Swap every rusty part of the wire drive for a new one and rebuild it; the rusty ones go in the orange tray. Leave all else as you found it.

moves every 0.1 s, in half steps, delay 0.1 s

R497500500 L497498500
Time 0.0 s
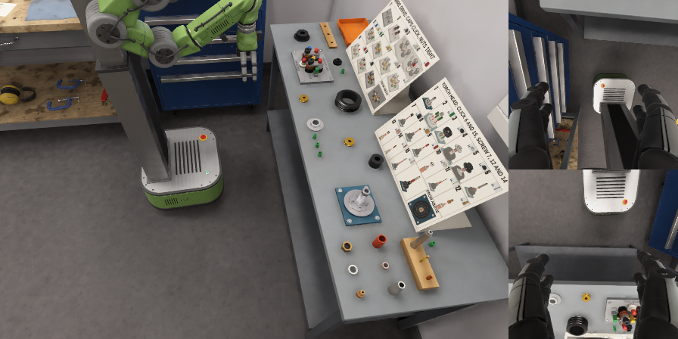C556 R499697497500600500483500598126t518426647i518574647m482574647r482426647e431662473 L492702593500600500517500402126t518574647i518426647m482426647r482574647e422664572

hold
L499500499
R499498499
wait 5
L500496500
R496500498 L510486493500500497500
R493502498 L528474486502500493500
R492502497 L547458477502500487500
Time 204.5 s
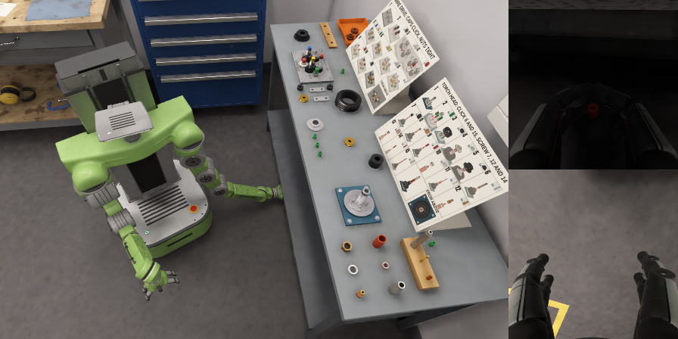C556 R405874339499600500585500552126t518426647i518574647m482574647r482426647e363833397 L577929496594524525525500403000t519505646i518492646m482485646r482515646e462865466

Li500503499 B471449500
B470446499
B470446499
B472450500
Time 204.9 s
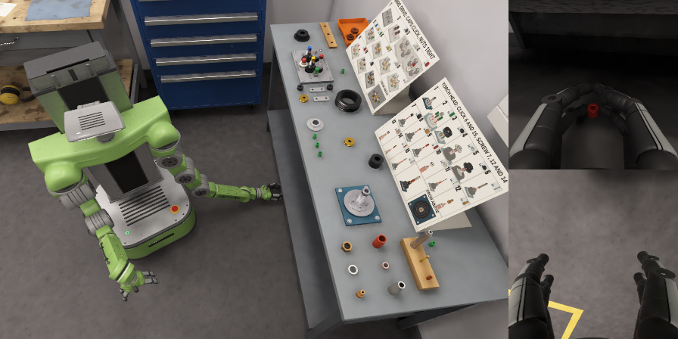C556 R380874338500600500585500552126t518426647i518574647m482574647r482426647e339833397 L553928494594524524525500403000t519505646i518492646m482485646r482515646e438865465

Li500504498 B475456500
B481466500
B487477500
B495490500
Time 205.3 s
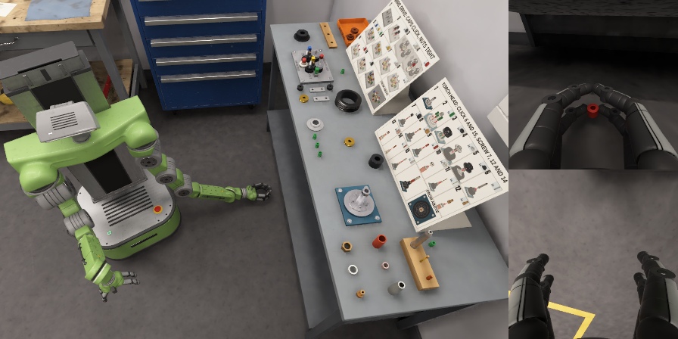C556 R360874337500600500585500552126t518426647i518574647m482574647r482426647e317833396 L533928494594524524525500403000t519505646i518492646m482485646r482515646e417865464

hold
hold
hold
hold
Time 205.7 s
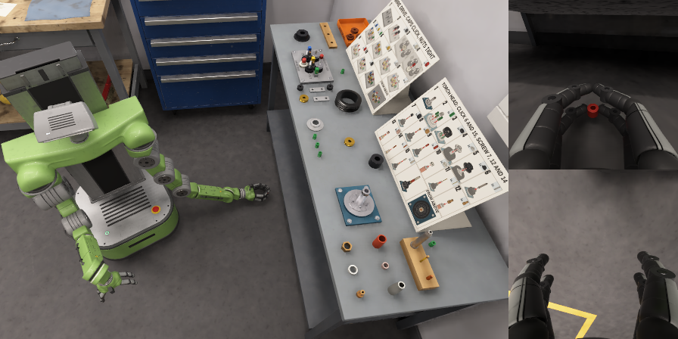C556 R359874337500600500585500552126t518426647i518574647m482574647r482426647e314833396 L531928494594524524525500403000t519505646i518492646m482485646r482515646e414865464

hold
Li500503499
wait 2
R500498500 L500496500
R500494500 L500492500e500494500
R500488500e500488500 L500486500e500488500
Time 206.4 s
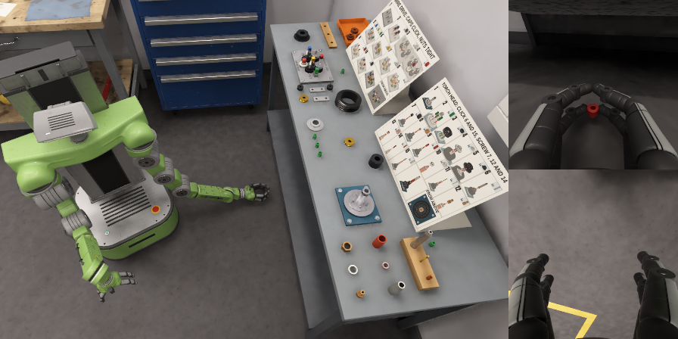C556 R359874337500600500585500552126t518426647i518574647m482574647r482426647e314832396 L531928494594524524525500403000t519505646i518492646m482485646r482515646e414865464

R499480501e500480500 L500480500e501480501
R499474501e500474500 L500472500e500474500
R499466499e500468500 L500466500e500466500
R499462499e500462500 L500460500e500462500
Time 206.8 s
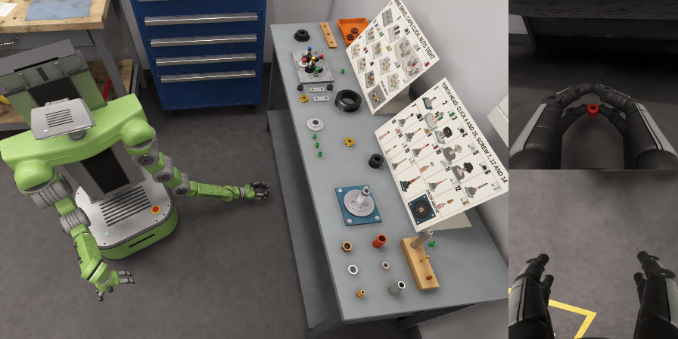C556 R359868337500600500585500552126t518426647i518574647m482574647r482426647e314827396 L531922494594524524525500403000t519505646i518492646m482485646r482515646e414859464

R499456501e500458500 L500454500e497460500
R499450501e500454500 L500448500e493460498
R500448500e501452499 L500446500e490460498
R500454500e500456500 L500452500e496460498
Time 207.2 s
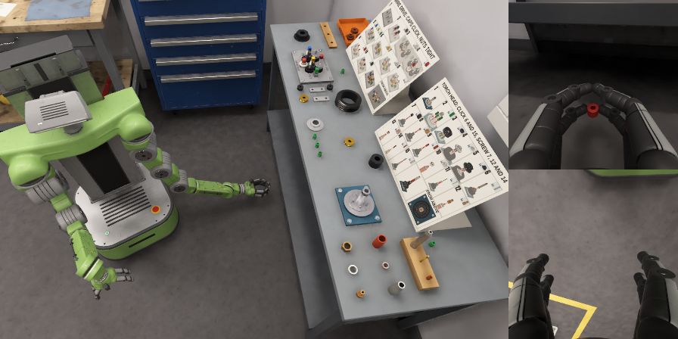C556 R359860337500600500585500552126t518426647i518574647m482574647r482426647e314820396 L531914494594524524525500403000t519505646i518492646m482485646r482515646e413853464

R500460500e500460500 L500458500e500460500
R499460501e500462500 L500460500e501460501
R499458501e500460500 L500458500e500460500
R500458500e500458500 L499456501e497460500
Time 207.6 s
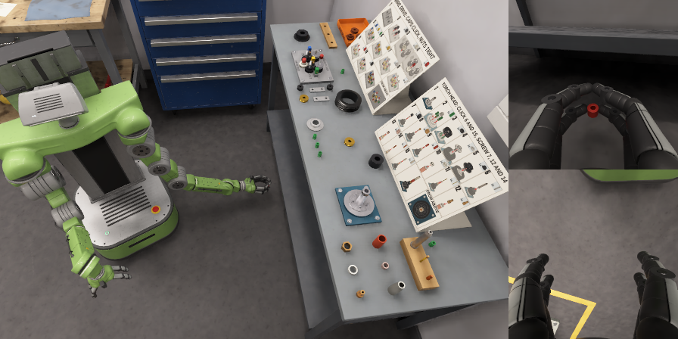C556 R359851337500600500585500552126t518426647i518574647m482574647r482426647e314811396 L532905493594524524525500403000t519505646i518492646m482485646r482515646e413845464

R499460499e500460500 L499458501e500458500
R499458499e500460500 L500456500e503456500
R499456501e500456500 L499454499e500456500
R499454501e500454500 L500452500e499456499
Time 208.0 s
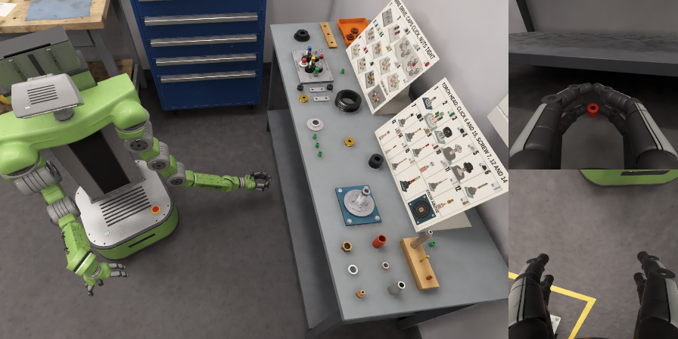C556 R359842337500600500585500552126t518426647i518574647m482574647r482426647e314802395 L531896494594524524525500403000t519505646i518492646m482485646r482515646e413836464

R499456501e500456500 L500456500e500456500
R500458500e500460500 L500458500e503456500
R500456500e500458500 L500454500e500456500
R497456500e500456500 L499454501e500456500
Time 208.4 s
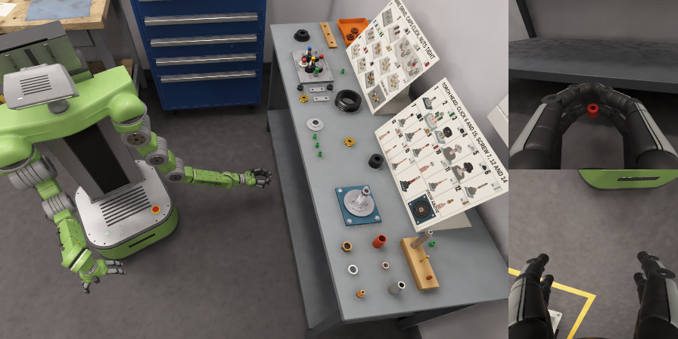C556 R359833337500600500585500552126t518426647i518574647m482574647r482426647e314793396 L532887493594524524525500403000t519505646i518492646m482485646r482515646e413827464

R497454500e500456500 L499452501e499456499
R499456501e500456500 L499456499e500456500
R500454500e500456500 L500452500e500456500
R500456500e500456500 L500454500e500456500
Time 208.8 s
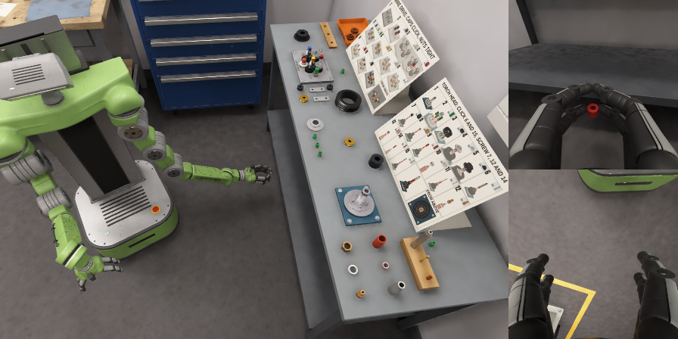C556 R359823337500600500585500552126t518426647i518574647m482574647r482426647e314783396 L531877493594524524525500403000t519505646i518492646m482485646r482515646e413817463

R500458500e500456500 L499456501e501456501
R499456501e500456500 L497456500e500456500
R497452500e500454500 L500452500e499456499
R497456500e500458500 L500454500t500497499e500456500
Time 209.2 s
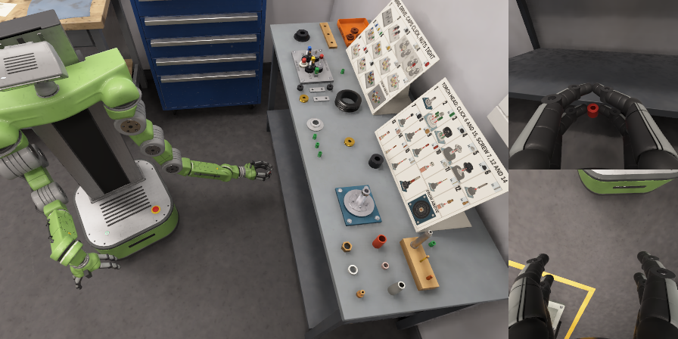C556 R359812337500600500585500552126t518426647i518574647m482574647r482426647e314771396 L531867494594524524525500403000t519505646i518492646m482485646r482515646e412805463

R499456501e500458500 L500454500e500456500
R499454501e500456500 L499452501e500456500
R499454499e500454500 L500452500e500454500
R497456500e500456500 L500454500i500504498e500454500
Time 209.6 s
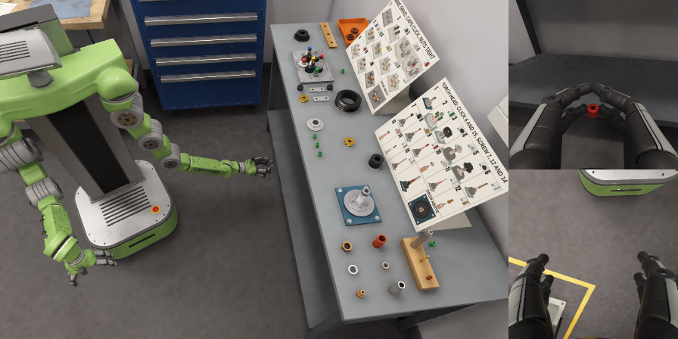C556 R359803337500600500585500552126t518426647i518574647m482574647r482426647e314762396 L532857494594524524525500403000t519504646i518492646m482485646r482515646e413796464

R499456501e500456500 L500456500e500456500
R499458501e500458500 L499456501e500458500
R500456500e500456500 L499454501e500458500
R500456500e500456500 L499454499e500456500
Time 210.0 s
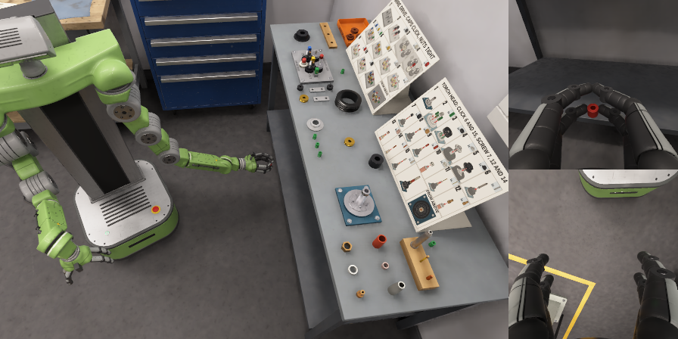C556 R359795337500600500585500552126t518426647i518574647m482574647r482426647e314755396 L532849494594524524525500403000t519504646i518492646m482485646r482515646e413789464

R499456501e500458500 L499454499e503456500
R497454500e500456500 L499452501t500498499e500454500
R497454500e500454500 L499452501e500454500
R497454500e500454500 L500452500e500454500
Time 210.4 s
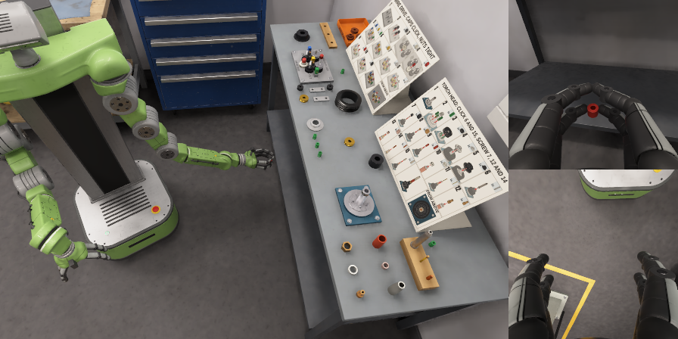C556 R359786337500600500585500552126t518426647i518574647m482574647r482426647e314746396 L532840494594524524525500403000t519504646i518492646m482485646r482515646e413780464

R499458501e500458500 L500456500e503454500
R499462501e500460500 L499462501e507454502
R499468501e499466501 L497468500e510456502
R499476501e499474501 L500474500e507468502
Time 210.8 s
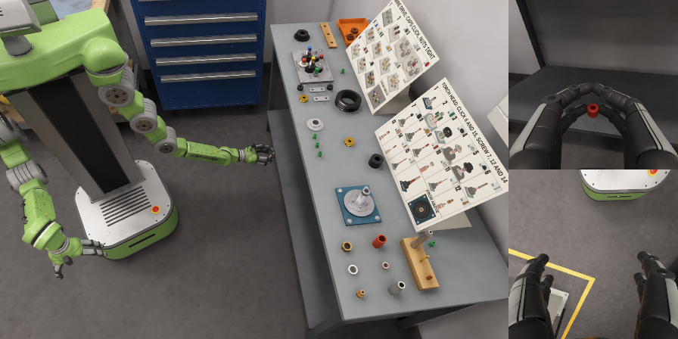C556 R359777337500600500585500552126t518426647i518574647m482574647r482426647e314737396 L531831494594524524525500403000t519505646i518492646m482485646r482515646e413770464

R497484500e500482500 L500482500e503482500
R497490500 L499488501e499492499
hold
hold
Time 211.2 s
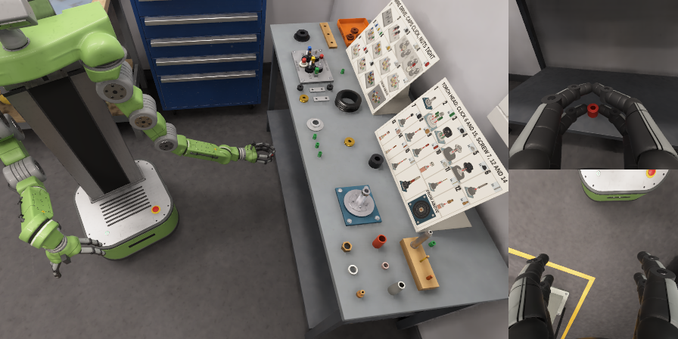C556 R359774337500600500585500552126t518426647i518574647m482574647r482426647e314733396 L532828494594524524525500403000t519505646i518492646m482485646r482515646e414765464

hold
R499496501
R499492501 L499492499e500494500
R497484500e500486500 L499482499e500486500
R497476500e500478500 L499474501e500476500
